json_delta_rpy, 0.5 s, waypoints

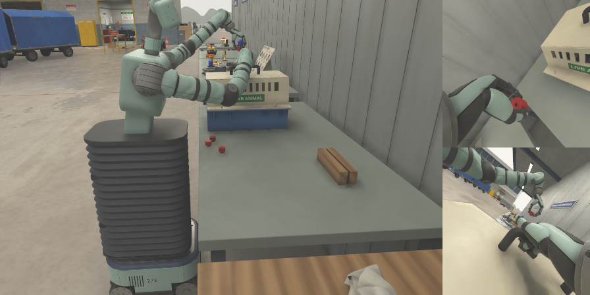R 452 268 252, -16 50 -85, 9 87 49, 0, tips 54 81 67, 19 33 51, 4 36 45. L 507 584 360, 0 0 -100, -98 20 0, 21, tips 13 -21 104, 18 -54 105, 4 -55 105. Base. Camera 261 -1379 507, 6 93 -37, 100 -7 -2

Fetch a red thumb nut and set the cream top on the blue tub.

{"right": {"position": {"x": -2.3, "y": -3.2, "z": 0.1}, "rotation": {"roll": -0.2, "pitch": -0.1, "yaw": 0.0}, "thumb": {"thumb_x": 0.3, "thumb_y": 0.1, "thumb_z": -0.2}, "index": {"index_x": -0.4, "index_y": 2.2, "index_z": -1.0}, "middle": {"middle_x": 0.0, "middle_y": 1.3, "middle_z": -0.1}}, "left": {"position": {"x": 0.2, "y": 0.8, "z": -0.2}, "grip": 0.08, "thumb": {"thumb_x": 0.7, "thumb_y": -13.0, "thumb_z": -3.0}, "index": {"index_x": -0.5, "index_y": 7.4, "index_z": -2.2}, "middle": {"middle_x": 0.2, "middle_y": 5.0, "middle_z": -1.7}}, "base": {"forward": 0.0, "left": 0.1, "turn_left": 0.0}}
